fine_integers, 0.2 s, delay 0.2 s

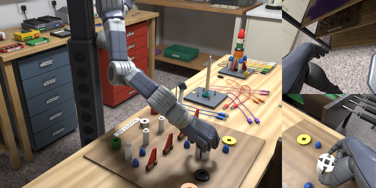R 461 -600 859, 11 39 -92, 96 -30 0, 38, tips 15 11 125, 15 83 125, 6 44 74, -10 40 67, -21 39 60. L 124 254 652, 0 0 -100, -100 0 0, 96, tips 15 12 123, 21 -106 124, 4 -106 125, -13 -107 122, -28 -104 102. Base. Camera 360 -1380 1428, -12 88 -45, 99 13 -1
46132,-60042,85852,-22970,-16931,-4785,3784,1520,1057,12452,1520,8315,12540,595,4366,7387,-982,4009,6658,-2114,3924,5960,12424,25354,65166,-22160,22251,54,9600,1506,1199,12309,2111,-10567,12423,401,-10620,12530,-1255,-10689,12155,-2816,-10437,10222,0,0,0

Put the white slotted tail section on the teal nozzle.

46116,-60039,85864,-22971,-16929,-4783,1185,1524,2083,12411,1520,7115,12540,597,4366,7291,-982,4008,6458,-2103,3922,5858,12420,25363,65163,-22162,22252,54,9600,1502,1198,12309,2112,-10566,12424,401,-10620,12530,-1257,-10690,12154,-2817,-10436,10223,6,-2,3
